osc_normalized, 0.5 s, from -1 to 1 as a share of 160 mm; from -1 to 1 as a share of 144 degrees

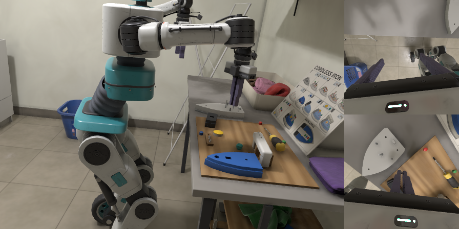R 479 -65 91, -1 0 -100, 47 -88 0, 8. L 300 356 212, 0 0 -100, 0 -100 0, 128. Base. Camera 24 -1151 451, 16 92 -36, 99 -14 10

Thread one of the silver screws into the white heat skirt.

[0.294, 0.339, 0.006, -0.001, 0.001, 0.089, 1.00, 0.000, 0.000, 0.000, 0.000, 0.000, 0.000, -1.00, 0.000, 0.000, 0.000]
